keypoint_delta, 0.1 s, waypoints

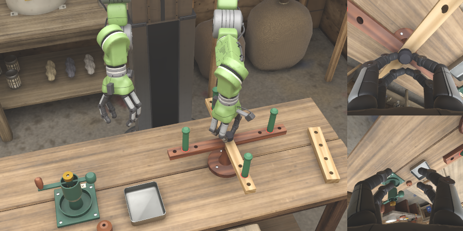R -166 1002 949, 3 94 -34, 92 -16 -35, 55, tips 19 -35 146, 18 36 147, -18 35 146, -18 -35 147. L 161 1055 935, 0 100 0, -61 0 -79, 25, tips 18 20 146, 18 -21 146, -18 -5 141, -18 7 141. Base. Camera 2003, 0 72 69, 100 0 0

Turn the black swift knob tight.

R500500500505500499496501502t500500500i500500500m500501500r500499500 L512501507495499530500499469t500485494i500522492m500506497r500495498 B500500500
